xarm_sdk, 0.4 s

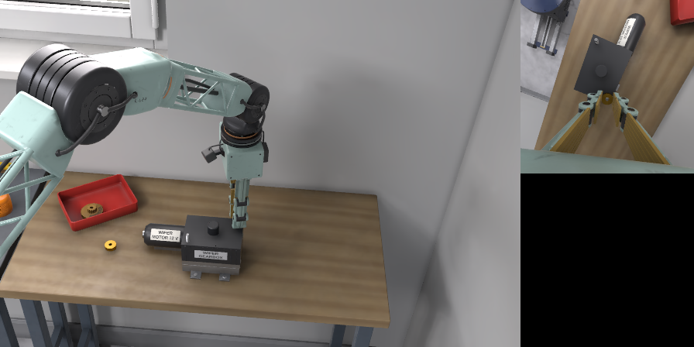R 847 -534 123, 0 0 -100, 97 25 0, 26. Camera -290 -601 1237, 76 1 -65, 6 -100 5
arm.set_servo_cartesian([847.2, -534.2, 123.3, 180.0, -0.1, 104.6])
arm.set_gripper_position(123)

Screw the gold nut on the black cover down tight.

arm.set_servo_cartesian([847.3, -534.1, 123.4, 180.0, -0.1, 67.3])
arm.set_gripper_position(0)
